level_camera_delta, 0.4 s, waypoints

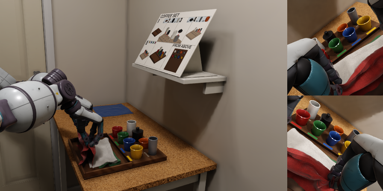R -207 451 921, -2 100 -1, 87 2 48, 0, tips 21 48 153, 31 59 154, 5 59 154. L -278 448 1083, -1 100 -1, -94 -1 -33, 0, tips 21 -41 152, 29 -59 154, 6 -58 153. Base. Camera 570, 1 26 97, 100 -4 0

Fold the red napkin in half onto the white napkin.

R517515508499500501500t505529487i498482491m502491495 L517514509499500502500t503475492i500517491m501506496 B500500500
